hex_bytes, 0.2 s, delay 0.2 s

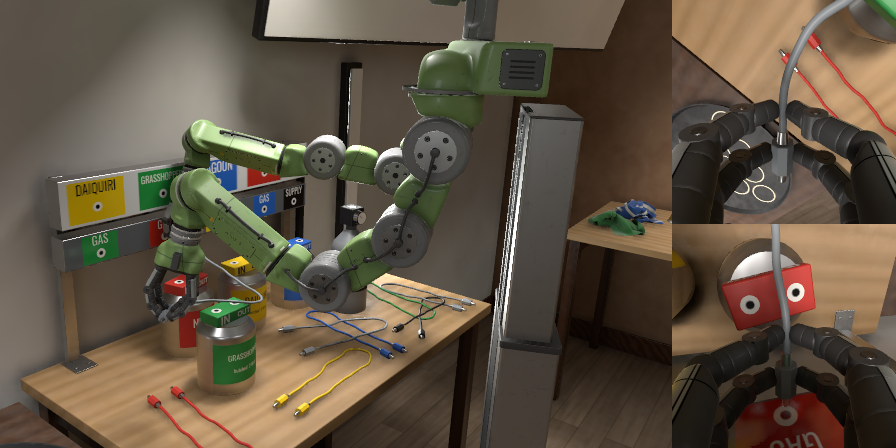R -362 489 1468, -17 97 -19, -56 -26 -79, 2, tips 18 -6 147, 18 12 147, -18 14 146, -18 -12 146. L -317 535 1157, -23 97 -4, 97 23 -2, 3, tips 18 8 147, 18 -11 147, -18 -15 146, -18 13 146. Base. Camera 767, 1 28 96, 100 -4 0

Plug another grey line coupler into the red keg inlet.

7BA7FD7F7800800800FFF8008008008008008008008008008008008007FE8047FC800800800FFF800800800800800800800800800800800800800800800
